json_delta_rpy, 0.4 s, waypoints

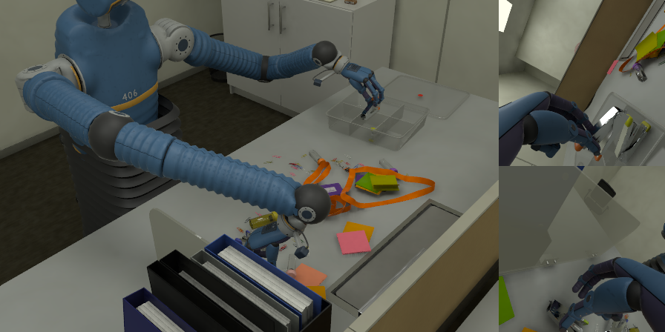R 924 -196 78, 3 -3 -100, -86 -51 -1, 41, tips 14 13 145, 24 69 143, 7 69 142, -9 31 70. L 658 613 117, 43 27 -86, -90 4 -44, 16, tips 15 -27 145, 24 -57 142, 6 -58 143, -10 -36 58. Camera 1583 -857 1032, -60 57 -56, 71 70 -5

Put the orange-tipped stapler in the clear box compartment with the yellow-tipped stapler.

{"right": {"position": {"x": -0.4, "y": 0.7, "z": -13.2}, "thumb": {"thumb_x": 0.1, "thumb_y": -0.2, "thumb_z": -0.8}, "index": {"index_x": 0.0, "index_y": -0.4, "index_z": -0.2}, "ring": {"ring_x": 0.0, "ring_y": 0.2, "ring_z": -0.7}}, "left": {"position": {"x": 3.2, "y": 0.5, "z": -21.7}, "rotation": {"roll": 1.9, "pitch": -0.6, "yaw": 1.4}, "grip": 0.01, "thumb": {"thumb_x": 1.2, "thumb_y": -17.3, "thumb_z": -1.0}, "index": {"index_x": -1.4, "index_y": 8.5, "index_z": -3.3}, "middle": {"middle_x": -0.6, "middle_y": 10.4, "middle_z": -4.8}, "ring": {"ring_x": 0.5, "ring_y": 0.6, "ring_z": 0.4}}}
